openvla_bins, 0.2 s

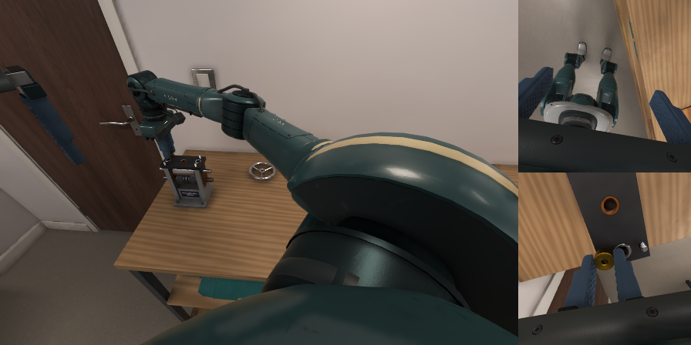R -295 -69 648, 0 75 66, -15 66 -74, 21. L -242 10 182, 0 75 66, 58 -54 61, 110. Base. Head -54 41. Camera 572, 0 -75 -66

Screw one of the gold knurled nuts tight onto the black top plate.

128 128 128 128 129 129 22 128 128 128 128 128 128 255 128 128 128 128 128
